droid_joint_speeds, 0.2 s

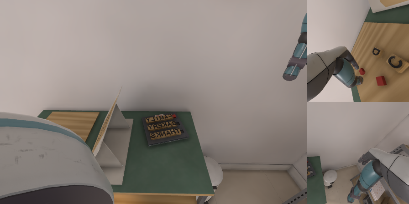R joints 118 20 -63 111 70 -113 81, 597 76 1374, 0 0 -100, 100 0 0, 119, tips 21 -14 152, 30 130 154, 6 130 155. L joints -28 11 73 121 27 -64 -15, 21 823 890, -33 41 -85, -77 -64 -1, 17, tips 22 -32 153, 23 -84 155, 9 -55 92. Torso joints 509. Base. Camera 154 65 1493, 53 60 -60, 75 -66 0

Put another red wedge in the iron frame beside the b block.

[0.01, -0.01, 0.00, -0.02, 0.00, 0.00, -0.01, 0.00, 0.000, 0.000, 0.000, 0.000, 0.000, 0.000, 0.000, 0.000, 0.000, -0.40, 0.02, 0.26, -0.22, 1.73, 0.05, -0.71, 0.85, 0.000, 0.000, 0.000, 0.000, 0.000, 0.000, 0.000, 0.000, 0.000, -0.003, 0.000, 0.000, 0.00]
